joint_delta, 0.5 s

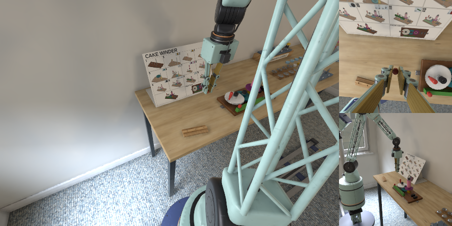R joints 32 15 126 2 39 -29, 496 -277 150, 2 2 -100, -9 -100 -2, 17. Torso joints 29. Base. Camera 51 174 608, 61 -31 -73, -46 -89 0

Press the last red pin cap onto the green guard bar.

R611509443476547397491 B500500500
